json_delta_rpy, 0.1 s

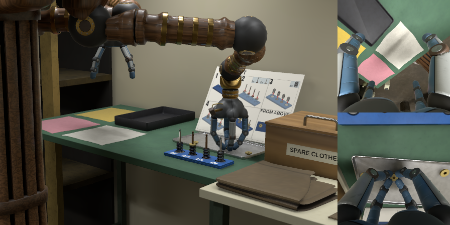R 663 -335 862, 0 0 -100, 71 70 -1, 19, tips 0 -18 179, 19 0 178, 0 20 178, -19 0 178. L 586 199 1094, 0 0 -100, 0 -100 0, 195, tips 0 110 179, 110 0 179, 0 -110 179, -110 0 179. Base. Camera -951 -1441 1377, 74 64 -20, 66 -75 0

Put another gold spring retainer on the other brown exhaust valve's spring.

{"right": {"position": {"x": 0.0, "y": 0.0, "z": 2.0}, "grip": 0.01}}
